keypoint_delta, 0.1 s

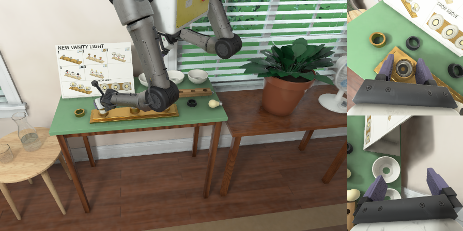R -86 644 1418, -71 67 21, -25 -53 81, 94. L -357 788 1060, -49 62 62, 79 0 62, 51. Base. Camera 874, 1 63 78, 100 -2 0

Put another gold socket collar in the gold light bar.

R500500500 L499519499493500494509500506
